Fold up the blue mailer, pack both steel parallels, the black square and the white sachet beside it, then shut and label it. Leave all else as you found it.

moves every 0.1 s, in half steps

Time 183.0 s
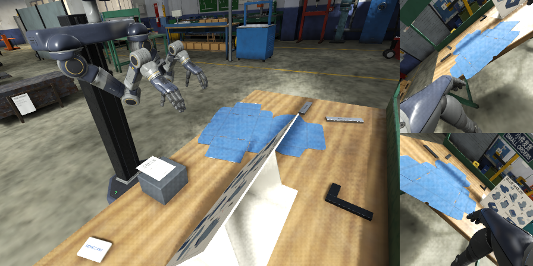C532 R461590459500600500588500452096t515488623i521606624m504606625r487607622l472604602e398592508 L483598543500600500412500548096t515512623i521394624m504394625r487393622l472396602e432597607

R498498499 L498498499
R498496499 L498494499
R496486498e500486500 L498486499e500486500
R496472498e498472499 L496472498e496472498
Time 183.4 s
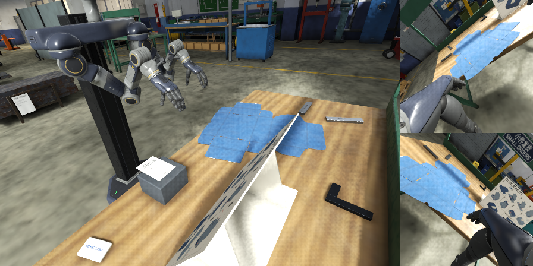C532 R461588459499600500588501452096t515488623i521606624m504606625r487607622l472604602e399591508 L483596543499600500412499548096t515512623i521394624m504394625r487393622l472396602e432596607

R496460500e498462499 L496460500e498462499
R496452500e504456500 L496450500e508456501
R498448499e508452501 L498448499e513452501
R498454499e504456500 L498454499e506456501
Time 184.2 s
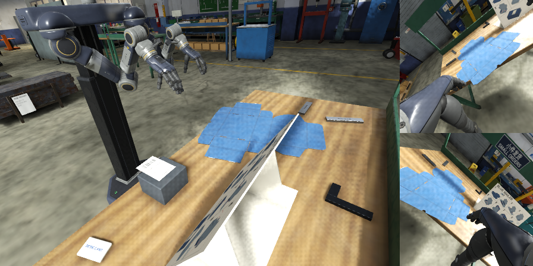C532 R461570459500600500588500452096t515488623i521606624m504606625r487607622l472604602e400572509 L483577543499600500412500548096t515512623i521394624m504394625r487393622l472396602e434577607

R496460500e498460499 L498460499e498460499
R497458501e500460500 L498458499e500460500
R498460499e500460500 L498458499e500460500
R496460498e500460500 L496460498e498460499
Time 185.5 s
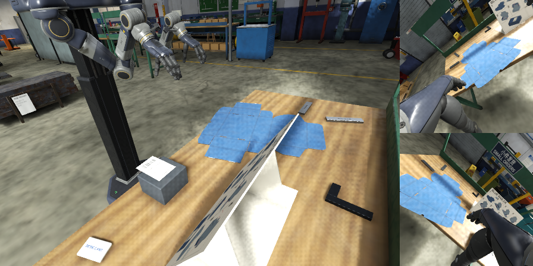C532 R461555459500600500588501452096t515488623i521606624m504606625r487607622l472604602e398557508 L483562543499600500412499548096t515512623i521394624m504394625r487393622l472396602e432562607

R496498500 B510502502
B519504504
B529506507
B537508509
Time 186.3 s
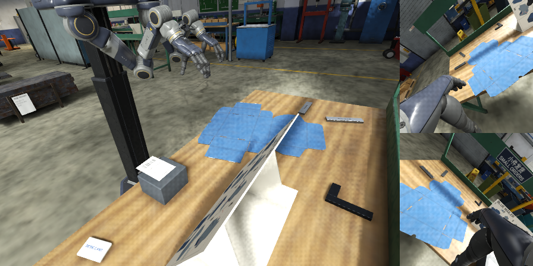C532 R493555456500600500590500456096t515488623i521606624m504606625r487607622l472604602e428557502 L511562541499600500410500544096t515512623i521394624m504394625r487393622l472396602e457562602

B556512513
R496498498 B555512513
B551511513
B546510512
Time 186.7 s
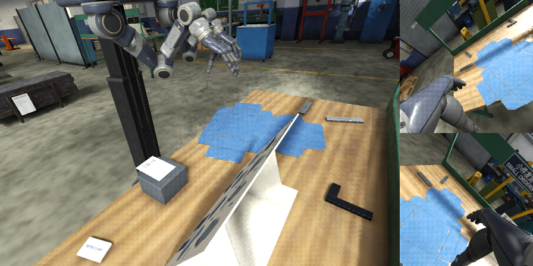C532 R517555454499600500591501459096t515488623i521606624m504606625r487607622l472604602e453557498 L532562540499600500409499541096t515512623i521394624m504394625r487393622l472396602e477562599

B541509510
B534507508
B525505506
B515503504
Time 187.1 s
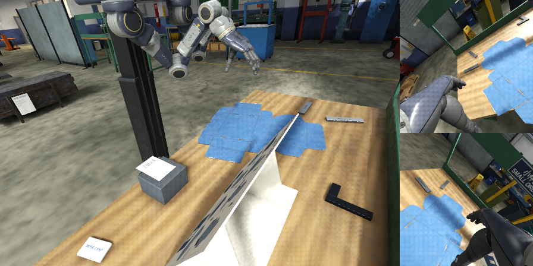C532 R537555454499600500593501462096t515488623i521606624m504606625r487607622l472604602e468557496 L549562540499600500407499538096t515512623i521394624m504394625r487393622l472396602e490562597

hold
hold
hold
hold
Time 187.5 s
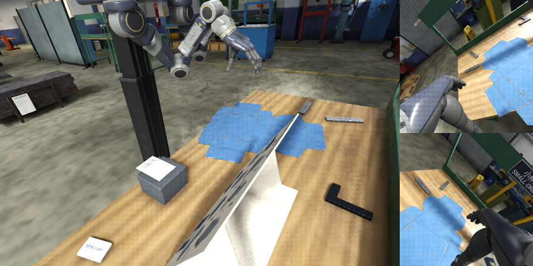C532 R537554454500600500593500463096t515488623i521606624m504606625r487607622l472604602e470557495 L549562540500600500407500538096t515512623i521394624m504394625r487393622l472396602e491562597

hold
hold
hold
hold
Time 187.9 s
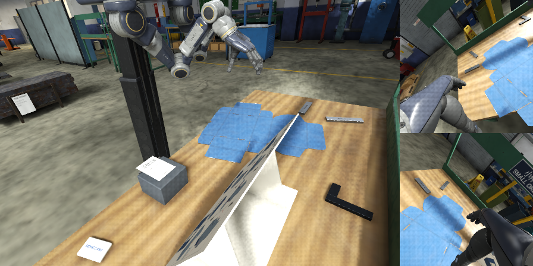C532 R538555454499600500593501462096t515488623i521606624m504606625r487607622l472604602e470556495 L550562540499600500407499538096t515512623i521394624m504394625r487393622l472396602e492562597

hold
Lm500501500
Li498500500m500515500r500508501l500501501
Li496500500m500547485r500538496l502520507
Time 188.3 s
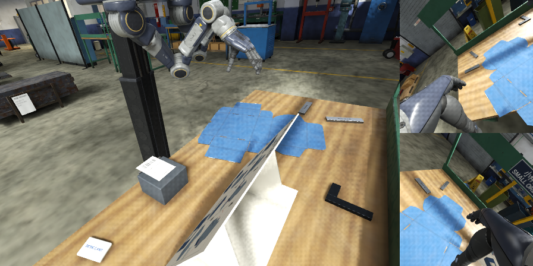C532 R538555454500600500593500462096t515488623i521606624m504606625r487607622l472604602e470557495 L550562540500600500407500538096t515512623i521394624m504399625r488395622l472396602e491562597

Li495500500m501554465r502562471l505552498
Lm502539454r502551451l507561471
Li498500500m502516466r503523453l505538452
Ll502511465
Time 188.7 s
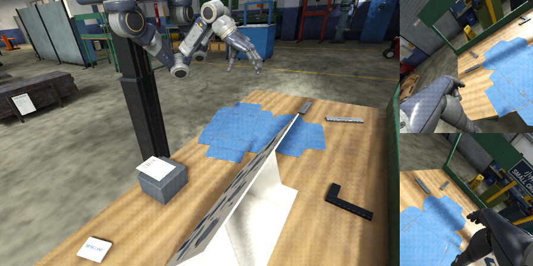C532 R538555454500600500593501462096t515488623i521606624m504606625r487607622l472604602e470557495 L550562540499600500407500538071t515512623i516396624m506456579r490460575l479462576e491562597

Ll500499484
Lm500500499r500500498
Rm500499500 Lr500500499
Ri498500500m500485500r500492501l500499501 Ll500500499
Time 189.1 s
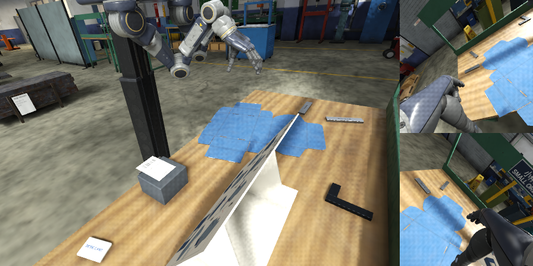C532 R538555454500600500593501462096t515488623i521606624m504606625r487607622l472604602e470557495 L550562540499600500407500538072t515512623i515394624m506457575r490460567l479461560e491562597

Ri496500500m500453485r500462496l502480507
Ri495500500m501446465r502438471l505448498
Rm502461454r503449450l507439471
Ri498500500m502484466r503477453l505462452
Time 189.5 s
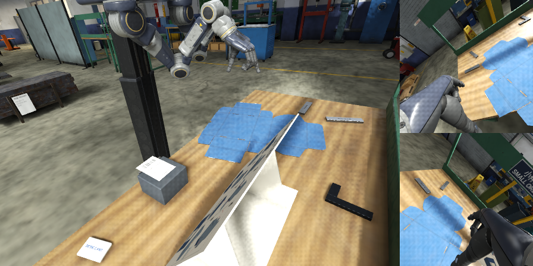C532 R538555454500600500593501462073t515488623i516604624m505548590r489543592l477550598e470557495 L550562540499600500407500538072t515512623i515394624m506457575r490460566l478461560e491562597

Rm501496484l502489465
Rr500500492l500501484
hold
R498512490500506500500t500508501i500492501r500500499l500500497 L500508485500504500500t500492502i500508502
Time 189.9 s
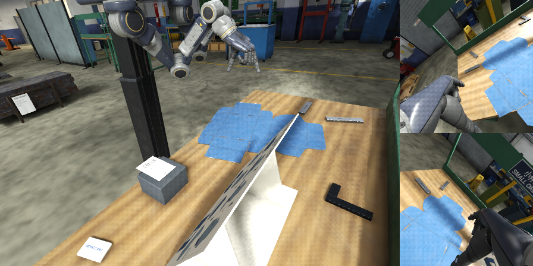C532 R538555454500600500593500462072t515488623i515606624m506544575r490540567l479539561e470557495 L550562540499600500407500538072t515512623i515394624m506457575r490460566l478461560e491562597

R496532474502516501500t500512502i500489502 L504526462500512500500t500488502i500511502
R495546463504524502500t500513500i500487500 L504540447500516500500t500489501i500513501
R495550458504526502500t500511497i500487492 L505542441501516498500t500491498i500511494
R496552461502524501500t500510490i500488487 L507542442501516498500t500491493i500510489
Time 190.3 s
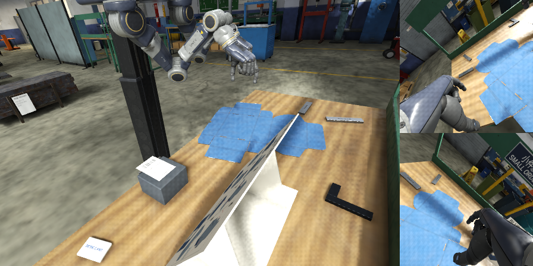C532 R538564447498600502586503448047t515503624i515588623m506544575r490540566l478539559e467561492 L552570530499600500412499547050t515499624i515411624m506457575r490460566l478461560e492564593

R495550463502524501500t501512483i501489484 L506542443500518500500t500489487i501511483
R494550464501526503500t501510486i501490490 L505540445498518499500t501489485i501510488
R495550463501526503500t500512492i501490496 L505540445498518499500t501489489i501510494e513504486
R494550460502526501500t499504498i500499498e493508492 L506542443500516500500t501491495i500502499e517502486
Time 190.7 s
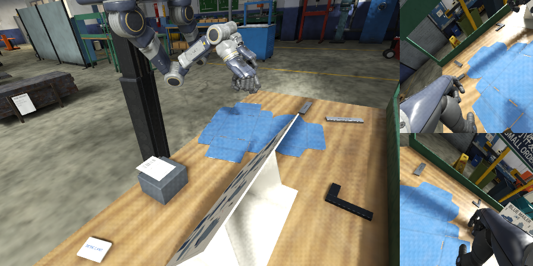C532 R537575439497600504574505433025t516518607i516573608m506544575r490540566l478539559e464564489 L554579518499600500419499559028t516484609i516425608m506457575r490460566l478461560e495566589

R494550460502526501500t500510497i501492497m500500497r500500498l501501498e494506493 L507542442499516497500t500494497i501504498m500500499r500500499l501500499e519502482
R495550463502524501500t500502499i500498500m500499500r499500500l501500500e498508490 L504540443499518497500t500498499i500504500m500500499
R495550463502524501500t501501500i500498501m500500501l500500501e500506489 L505540445500518500500t500498499m500499500
R495550463501526503500t501500501r500500501 L506542443498516499500m500500501
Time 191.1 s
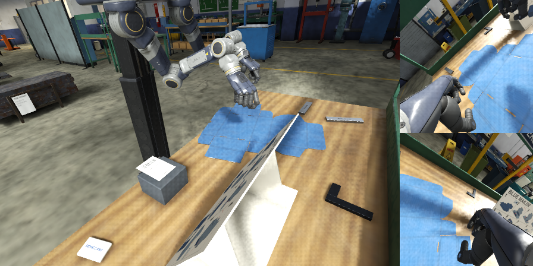C532 R537587431497600506560507420018t516524606i517569607m506543574r490540566l479539559e463566487 L556589505499600501428499569020t517478606i517430608m506456574r490460566l479461559e500566585

R496550461501526503500t501505499i501494498m500500499r500500499l500500499 L506542443498516499500i500501500r500500501
R496550461502524501500t500501500i500500501m500500499r501500500l501500500 L506542443498516499500t500494498i501508497m500500498r500500499l500500499
R493550462502524501500i500502501m500500501 L508540444499518497500t500499501i500500499m500500499r500500501l500500501
R494552464502524501500m500500501l500500501 L507542446499516497500t500500501i499498501l500500501
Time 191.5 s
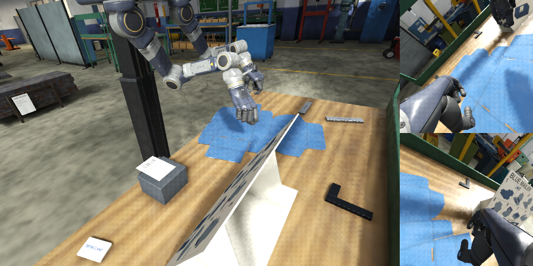C532 R536597423497600508545509411014t517526606i517567607m506544574r490540566l479539559e464566485 L557598494499600500436499577013t517474605i518435606m506456573r490460565l479461559e506566580

R499552469502520501500r499500500 L506544448500514500500i499496501m500500501r500500501
R504554477502516501500 L507548455500512500500
R508556488500510500500 L509552465498508499500
R511556494 L510558474498504499500
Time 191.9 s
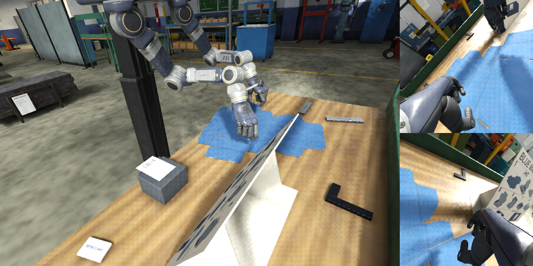C532 R537611417497599510532511406017t517525606i517570608m506544575r490540566l478539560e466567482 L560610482499600501445499583017t517475607i517431607m506456574r490460566l479461560e511566574

R514556498500502500500e508498493 L509564480e506502481
R513544501e511496496 L508550488
R505520502 L503522497
hold
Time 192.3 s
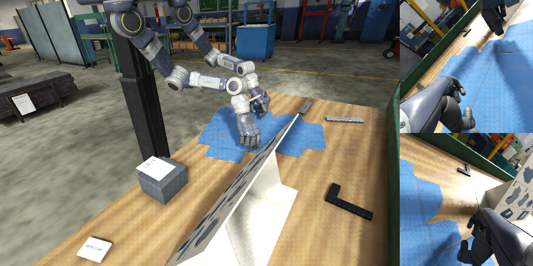C532 R540620417496599510531511405017t517525606i517570608m506544575r490540566l478539560e467567481 L562620479499600500445499584017t517475607i517431607m506456574r490460566l479461560e512566571

hold
hold
hold
hold
R496498498 L498498499
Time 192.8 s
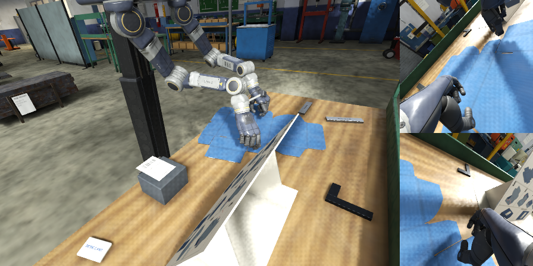C532 R540620417497599510531511405017t517525606i517570608m506544575r490540566l478539560e467567481 L562620480500600500445500584017t517475607i517431607m506456574r490460566l479461560e512566571

L496498498
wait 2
L498498499
hold
Re492510483
